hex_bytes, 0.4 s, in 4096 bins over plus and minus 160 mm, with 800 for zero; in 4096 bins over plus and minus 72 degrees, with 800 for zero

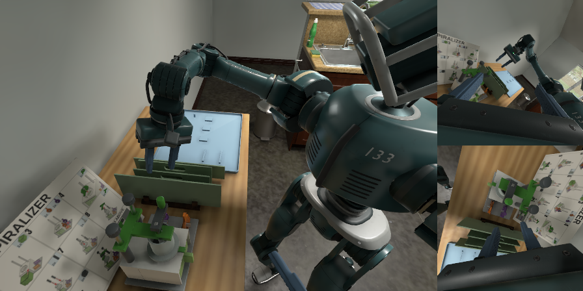R -134 393 367, -22 97 -14, -85 -26 -47, 44. L 23 292 75, -40 10 91, 82 -42 40, 110. Base. Camera 715, 1 66 75, 100 -1 0

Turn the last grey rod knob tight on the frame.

7EF6C97777817FA80A9AA800800800800800800000800800800
